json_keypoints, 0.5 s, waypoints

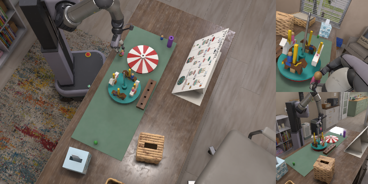R 346 -239 189, 38 -33 -86, -66 -75 -1, 7, tips 13 24 105, 13 50 105, 5 38 53, -8 36 47. Base. Camera 317 -1050 1671, 6 35 -93, 100 -9 4
{"arm": {"points": [300.1, -199.3, 292.8, 354.8, -229.0, 189.3, 336.9, -249.1, 189.1], "thumb": [13.0, 24.4, 104.6], "index": [13.1, 49.8, 105.5], "middle": [5.5, 38.2, 52.7], "ring": [-8.2, 35.7, 46.8]}, "base": [0.0, 0.0, 0.000]}

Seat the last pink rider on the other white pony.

{"arm": {"points": [318.0, -254.1, 322.2, 329.2, -313.5, 218.1, 309.2, -313.9, 218.0], "thumb": [14.1, 36.2, 101.3], "index": [15.6, 38.0, 101.5], "middle": [5.5, 38.2, 52.5], "ring": [-8.1, 35.3, 47.2]}, "base": [0.1, 0.2, 0.000]}
